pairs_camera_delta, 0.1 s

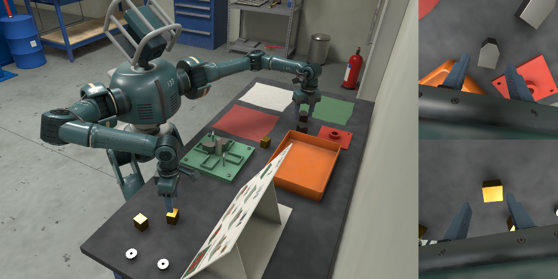R -117 194 990, 0 82 58, -15 57 -81, 56. L 417 -108 1396, 0 81 59, 98 -13 18, 56. Base. Camera 819, -1 -81 -58

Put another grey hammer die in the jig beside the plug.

R: position x=-2 y=+12 z=-1 rotation rx=+0.0 ry=+4.1 rz=+2.9 | L: position x=+0 y=+0 z=+0 | base forward=+0 left=+0 turn_left=+0.0
